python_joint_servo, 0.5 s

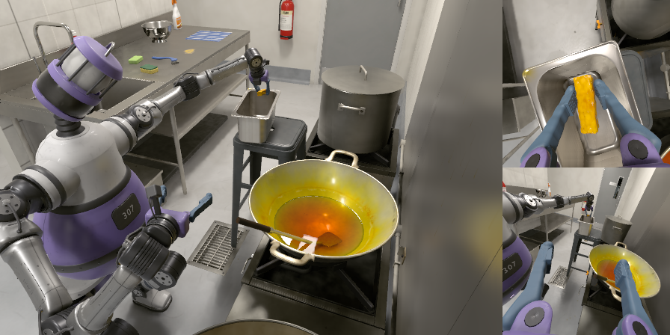R joints 54 22 -15 97 -65 85 -34, 467 -90 655, -18 98 -13, 98 18 -5, 100. L joints 42 90 -19 56 59 -89 -124, 319 877 524, 7 44 -90, 99 6 11, 26. Torso joints 68. Camera 847 -606 1172, -31 76 -57, 93 37 -1
right.servo_j([0.937, 0.385, -0.270, 1.686, -1.129, 1.490, -0.597])
right.gripper.move(0.100)
left.servo_j([0.725, 1.567, -0.337, 0.972, 1.028, -1.551, -2.171])
left.gripper.move(0.026)
torso.move(0.068)

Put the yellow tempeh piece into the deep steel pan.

left.servo_j([0.554, 1.684, -0.719, 1.038, 1.404, -1.176, -2.043])
left.gripper.move(0.024)
